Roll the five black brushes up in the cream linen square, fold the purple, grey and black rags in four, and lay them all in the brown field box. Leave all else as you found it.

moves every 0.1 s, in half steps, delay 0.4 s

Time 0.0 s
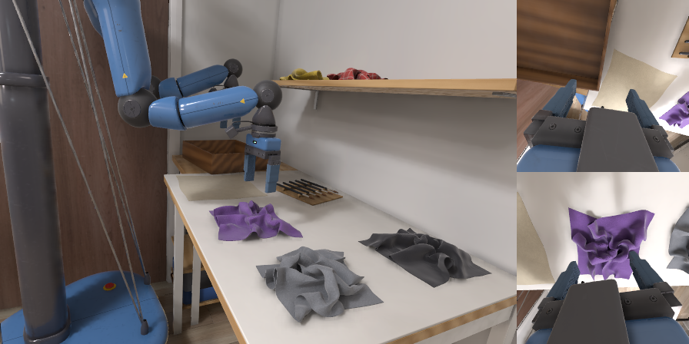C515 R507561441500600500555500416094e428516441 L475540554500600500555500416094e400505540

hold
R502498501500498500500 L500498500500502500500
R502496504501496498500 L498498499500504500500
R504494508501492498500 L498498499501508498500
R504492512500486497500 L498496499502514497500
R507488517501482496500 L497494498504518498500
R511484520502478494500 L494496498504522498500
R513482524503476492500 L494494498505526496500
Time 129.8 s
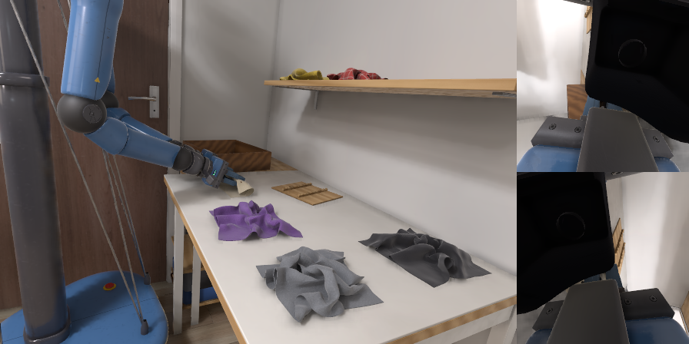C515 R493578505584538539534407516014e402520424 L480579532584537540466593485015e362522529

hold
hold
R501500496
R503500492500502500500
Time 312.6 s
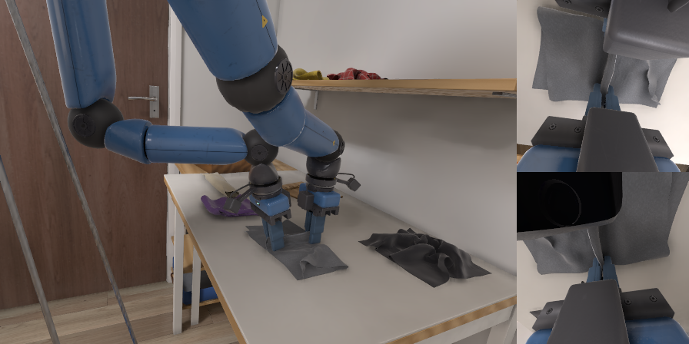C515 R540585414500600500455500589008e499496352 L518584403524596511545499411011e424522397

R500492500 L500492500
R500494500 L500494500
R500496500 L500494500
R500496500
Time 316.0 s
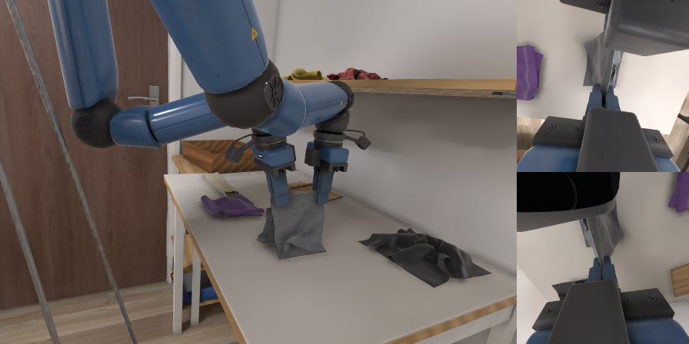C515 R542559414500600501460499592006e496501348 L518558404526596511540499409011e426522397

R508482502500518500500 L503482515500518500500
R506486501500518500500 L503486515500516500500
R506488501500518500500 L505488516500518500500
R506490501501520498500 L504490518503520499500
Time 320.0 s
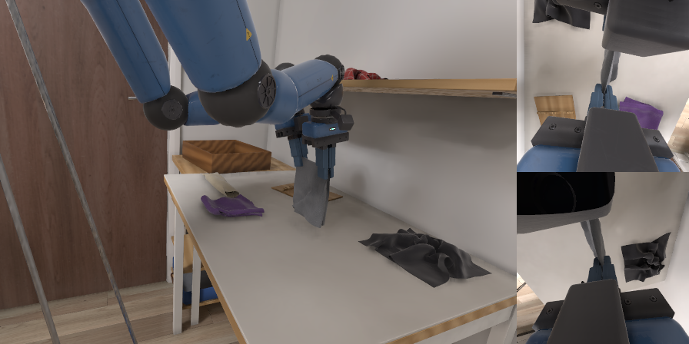C515 R545546421516598507589482542006e494501350 L534546444526595481411516458006e452513417

hold
hold
hold
hold
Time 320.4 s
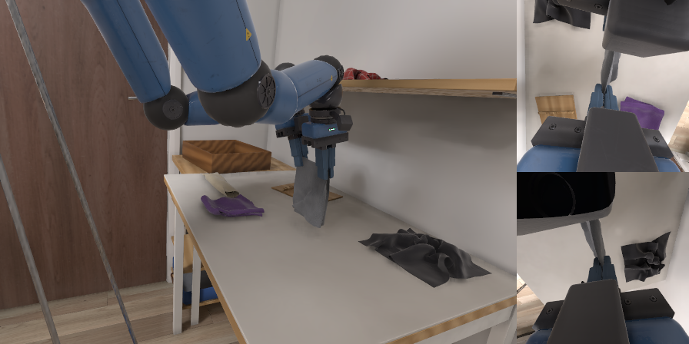C515 R545546422517598508589482542006e494501350 L534546444526595481411517458006e452513417

hold
R497502496502500496500 L496504498502500496500
R496508495503500495500 L495508497503500495500
R491516495505500491500 L491514495505500491500
R489518495506500488500 L489518495506500488500
R487522491505500487500 L486522493507500486500
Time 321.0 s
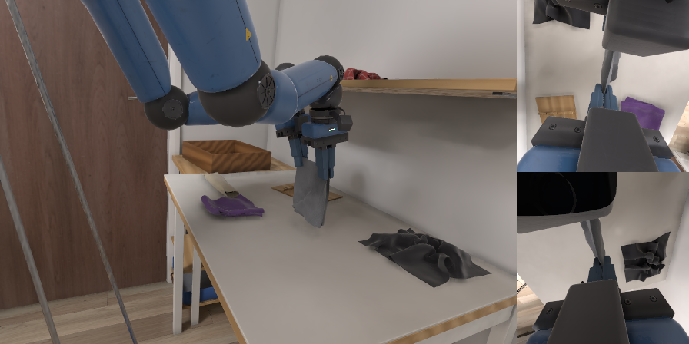C515 R545546422517598508589481542006e494501350 L534546444527595481411517459006e452513417

R487520491505502487500 L487520491506500488500
R485516490505500489500 L485516490505500489500
R483510489505500491500 L482512491505500491500
R483508489504500493500 L482508491502500492500
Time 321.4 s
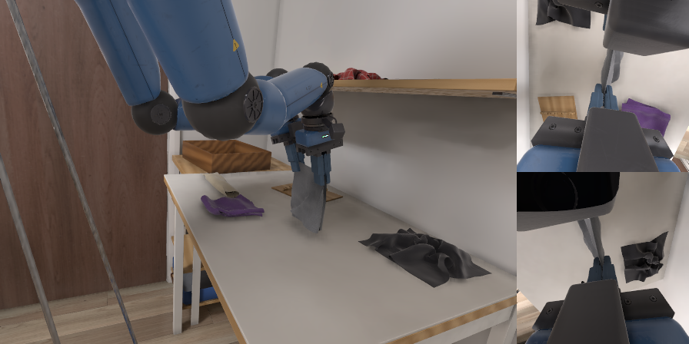C515 R543550420524596511587473541006e490505346 L532550443534593485412525459006e447516414

R480506487503500495500 L480506490501500494500
R477504488502500496500 L477504488502500496500
R477506488502500496500 L477504488502500496500
R478506486502500496500 L477506488502502496500
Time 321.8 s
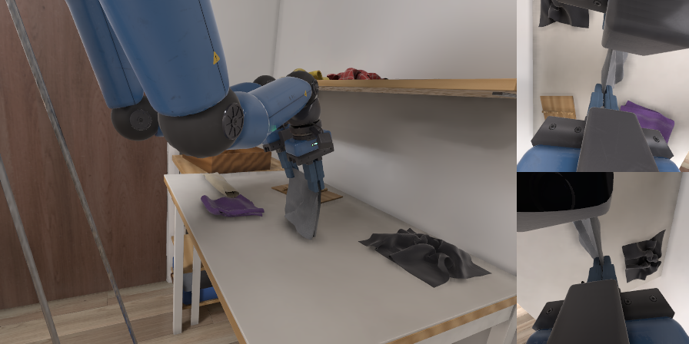C515 R540553418531594514585466540006e485510340 L529553441540591488414533460006e438519409

R477506488502500496500 L477506488502502496500
R477508488 L477506488
R479508489501500498500 L479508489501500498500
R480510490 L479512489
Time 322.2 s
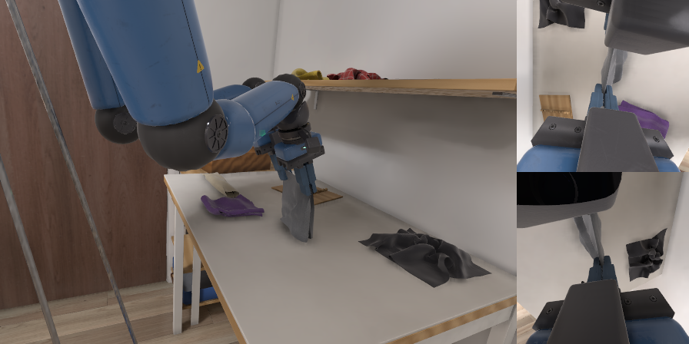C515 R535555416535592516584462539006e481513336 L524554439544589489416537461006e432521406

R480512490501500498500 L480512490501500498500
R480514490 L480512490
R480514490 L480514490
R480514490 L480516490
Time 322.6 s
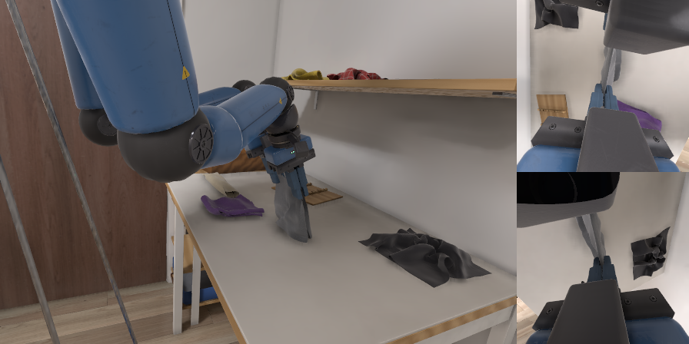C515 R530556413536592517583460538006e477515331 L519556436546588490416539462006e426522402

R480516490 L480516490
R480516490 L479516492
R480518490 L481518493
R482520491 L482520491
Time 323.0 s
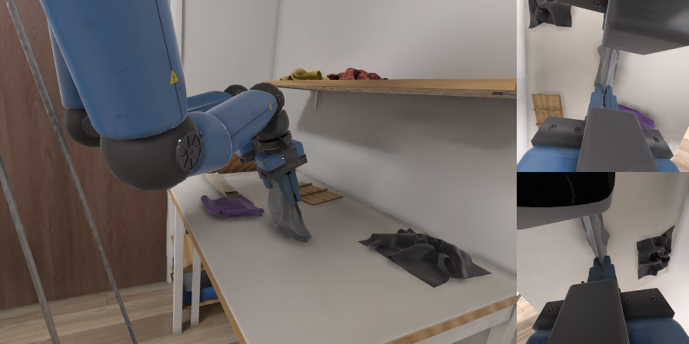C515 R525560411537591517583459538006e475517328 L515559434546588490416539462006e421522399

R482522491 L482522491
R482524491 L481524493
R482524491 L481522493
R482522491 L482522491
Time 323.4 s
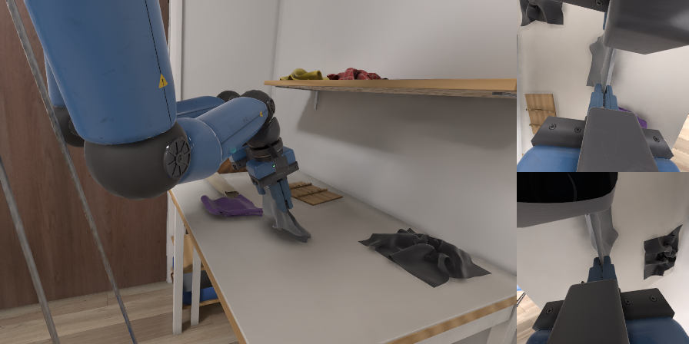C515 R521563409537591517583459538006e472518324 L510563432546588490416539462006e417522396

R482522491 L484522492501500498500
R484522492 L481524493
R484522492 L481522493
R483522494 L484520492
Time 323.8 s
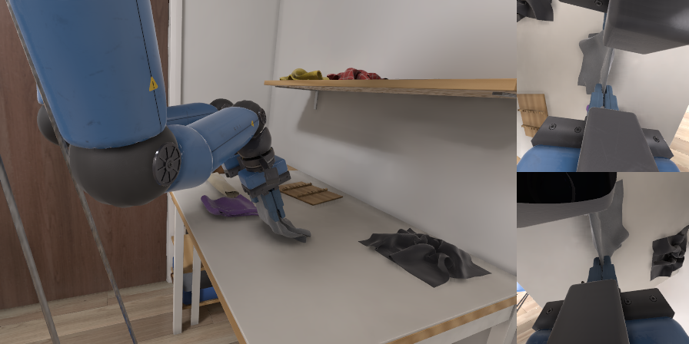C515 R517569407537591517583459538006e471519322 L506568430546588490416539462006e412522394

R484522492 L484522492
R484520492 L486522493
R486518493 L486518493
R486514493 L483514494
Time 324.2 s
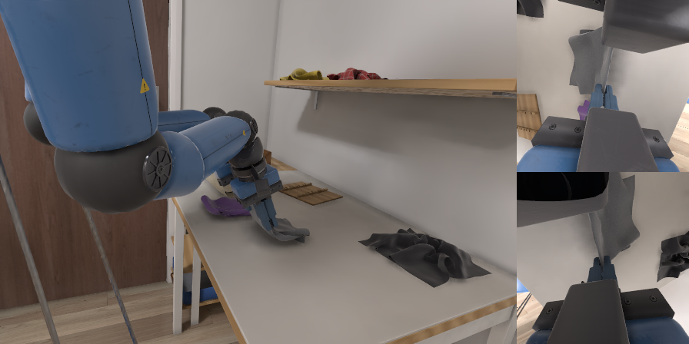C515 R514574405537591517583459538006e469520319 L503573428547588490417540462006e408522391

R484512492 L485512495
R484510492 L483510494
R484508492 L483508494501500503500
R484506492 L484506492
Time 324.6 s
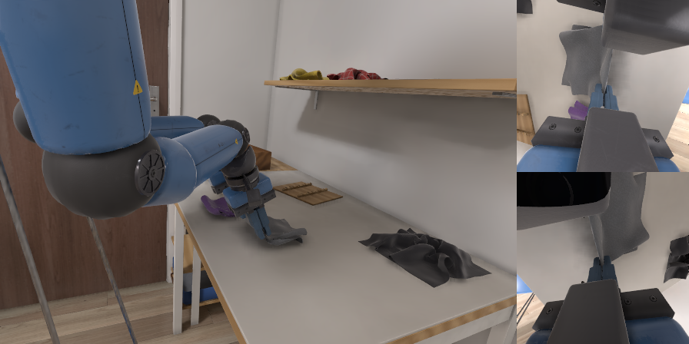C515 R510578404537591517583459538006e468520317 L499578427547588490417540462006e405521389

R486506493499500502500 L486504493499500502500
R489504495 L489504495
R493502496 L492502498
hold
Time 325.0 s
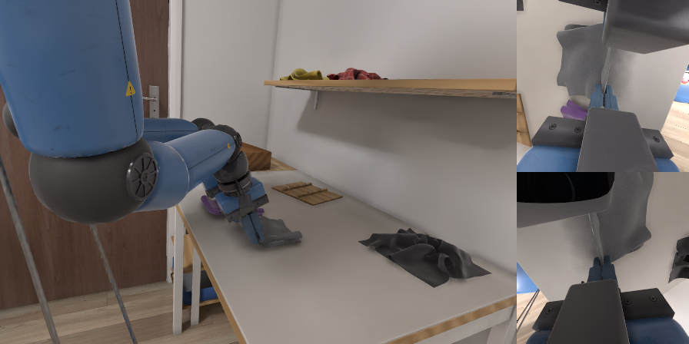C515 R507580402537591517583459538006e467521315 L496580425546588490416539462006e403520387

R498500499 L498500499
hold
L500500500
hold
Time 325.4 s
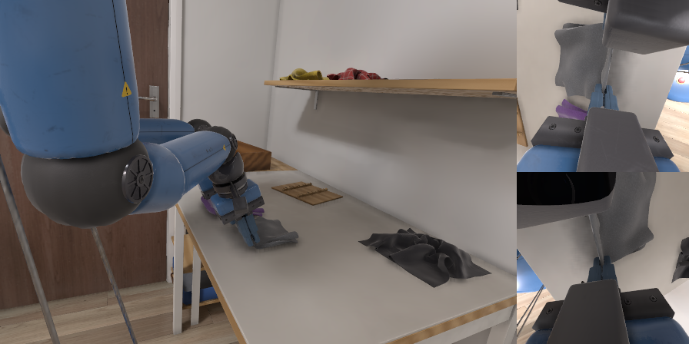C515 R504581401536592517583460539006e466521313 L493581424545589490416539462006e401520386

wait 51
R500500500499500502510 L500500500500500500510
L498498499501500498500
R498498499 L496498498502500496500
R496498498 L496498500503500495500
R496496498499500502500 L495498497503500495500
R496496498499500502516 L495498497502500496516
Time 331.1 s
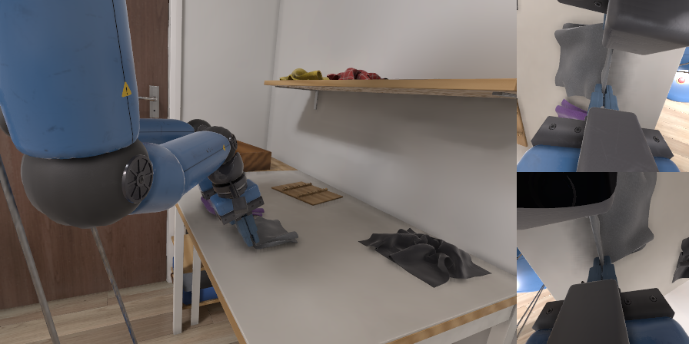C515 R504581401536592517583461539006e466521314 L493581424545589490416538462006e401520386

R498496499499500502500 L496496498502500496500
R496498498 L496496498
R496496500 L495496497
R496496498499500502500 L495496497
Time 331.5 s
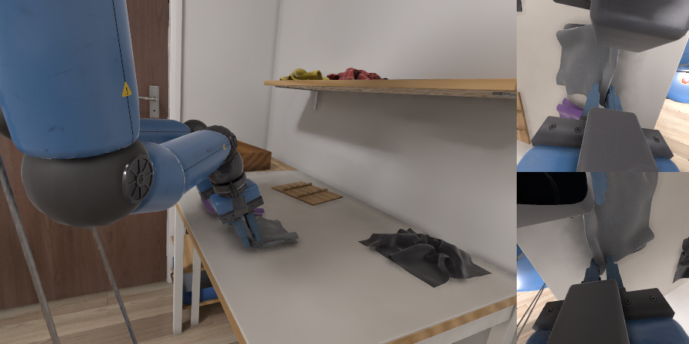C515 R504581401535592516584461539016e466521313 L493580424548587491417542462016e399519384

R496494498 L495494497501500498500
R496492498499500502508 L495494497501500498508
R495490497499500502500 L493492496
R496488495498500504500 L493488496
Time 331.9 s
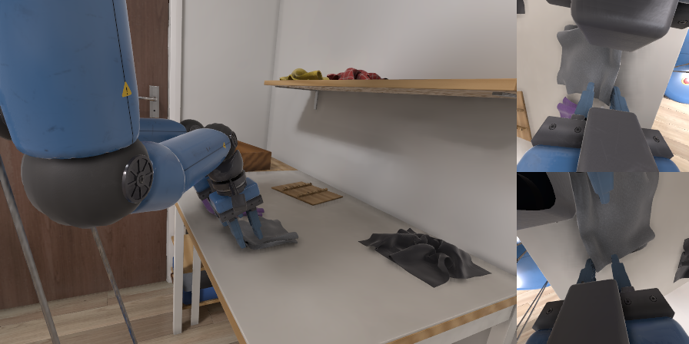C515 R503580401534593516584462539032e466521313 L492580423550586492418544463032e397519383

R495486493497500505500 L491484495499500502500
R494482495497500505500 L489480495498500504500
R494480495496500507500 L491478495498500504500
R498476495496500507512 L495478497498500504504
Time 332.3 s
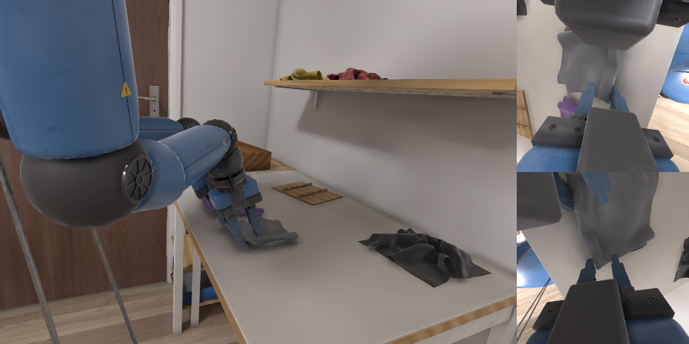C515 R502579400533593515585464539032e466521313 L490578423550586493418544463032e396518382

R505474491496500507500 L499476497497500505500
R509470487496500507500 L504470497495500509500
R514464480496500507500 L506464496494500512500
R518462478496500507500 L509462496494500512500
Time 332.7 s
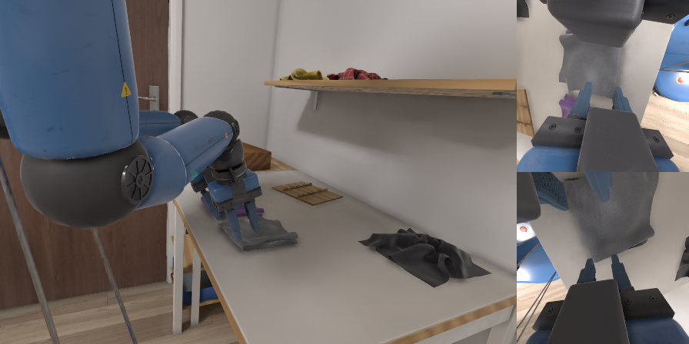C515 R501575399529595513586469540032e466521313 L488574422549587492418543462040e394518381

R522464475496500507500 L511462497494500512500
R521466477496500507500 L511466497494500512500
R518474482 L508474497495500511500
R513484488498500504500 L505482498496500507500
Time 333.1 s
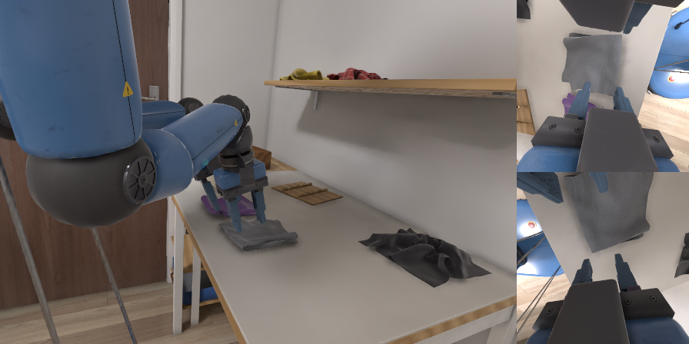C515 R503568396523597511588474541044e467521313 L489568421543590489415536461044e397519383

R505492494
hold
hold
hold
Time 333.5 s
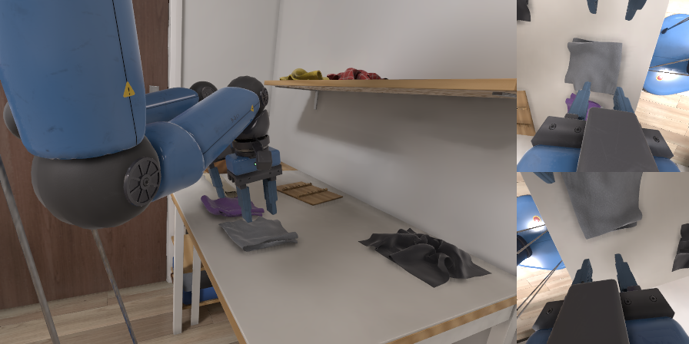C515 R507561391519598509589479541044e468521313 L491560420535593485413527459044e403521388

R503498499500504500500 L503498499500498500500
R508498497500506500500 L507498499501494503500
R513496496502508501500 L513496497501490503500
R518494496504514502500 L517494497501486503500
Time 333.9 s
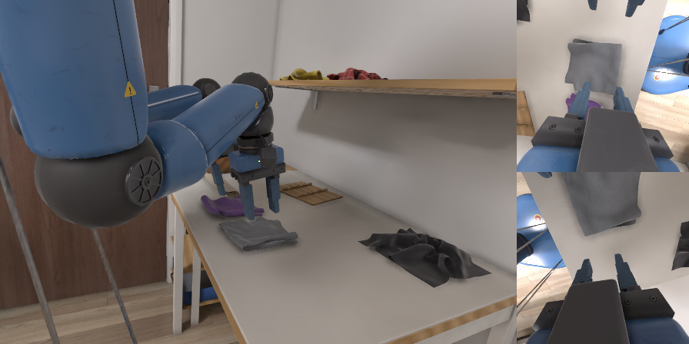C515 R508560390518598508589481542044e469521313 L491559420534593485412525459044e404521389

R523492494504518502500 L523492498503482504500
R529492492504520502500 L526494498504478506500
R534492490504524502500 L530492495502474505500
R539490490504526502500 L534490495502470505500
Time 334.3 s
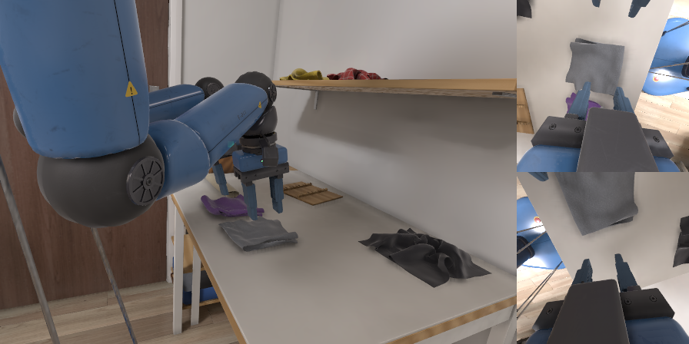C515 R510559390518598508591481537044e469521314 L493559420533593487414524454044e405521390

R541488490504528502500 L536490496504468506500
R541488490505530503500 L539488495504468506500
R544488489505530503500 L539488495503468508500
R545488487505530503500 L539488495503468508500
